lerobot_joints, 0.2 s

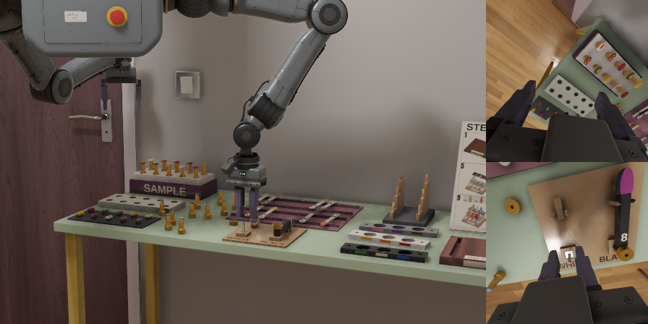R joints -32 84 -64 124 8 -39 113, 5 -375 60, 0 0 -100, -51 -86 0, 27. L joints 34 -16 -30 76 13 -114 22, 532 -44 283, 0 0 -100, 0 -100 0, 94. Torso joints 669. Base. Camera -1977 -113 582, 97 -12 -19, -13 -99 0
{"right_j1.pos": -31.7, "right_j2.pos": 84.0, "right_j3.pos": -64.3, "right_j4.pos": 124.4, "right_j5.pos": 7.8, "right_j6.pos": -39.3, "right_j7.pos": 113.1, "right_grip.pos": 29, "left_j1.pos": 34.3, "left_j2.pos": -15.8, "left_j3.pos": -30.3, "left_j4.pos": 76.4, "left_j5.pos": 12.9, "left_j6.pos": -113.9, "left_j7.pos": 21.7, "left_grip.pos": 100, "t1.pos": 668.6, "forward.pos": 0.0, "left.pos": 0.0, "turn_left.pos": 0.0}

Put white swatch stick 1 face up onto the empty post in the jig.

{"right_j1.pos": -28.0, "right_j2.pos": 87.3, "right_j3.pos": -60.9, "right_j4.pos": 124.3, "right_j5.pos": -1.0, "right_j6.pos": -36.8, "right_j7.pos": 120.0, "right_grip.pos": 29, "left_j1.pos": 34.3, "left_j2.pos": -15.8, "left_j3.pos": -30.3, "left_j4.pos": 76.4, "left_j5.pos": 12.9, "left_j6.pos": -114.0, "left_j7.pos": 21.7, "left_grip.pos": 100, "t1.pos": 668.5, "forward.pos": -0.1, "left.pos": 0.0, "turn_left.pos": 0.0}
